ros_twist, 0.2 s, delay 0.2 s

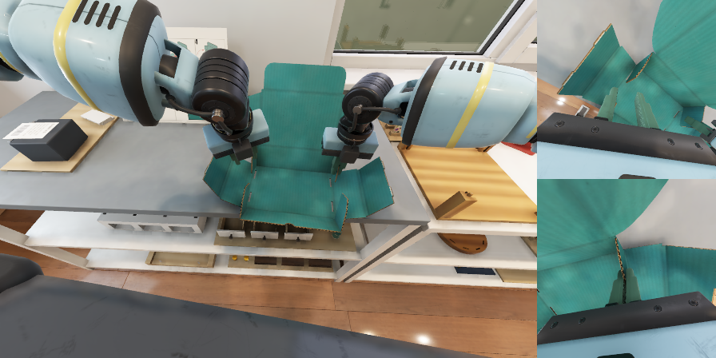R 574 -119 58, 5 -1 -100, 1 -100 1, 2. L 518 115 128, 34 2 -94, 44 -88 15, 31. Base. Head 9 52. Camera 206 12 451, 61 9 -78, 15 -99 0

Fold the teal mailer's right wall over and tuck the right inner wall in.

right_twist: {linear: {x: -0.032, y: -0.002, z: -0.027}, angular: {x: 0.01, y: -0.66, z: 0.00}}
right_gripper: {position: 0.000}
left_twist: {linear: {x: -0.032, y: -0.003, z: -0.002}, angular: {x: -0.14, y: 0.21, z: 0.64}}
left_gripper: {position: 0.043}
cmd_vel: {linear: {x: 0.000, y: 0.000}, angular: {z: 0.00}}
head: {pan: 0.00, tilt: 0.00}
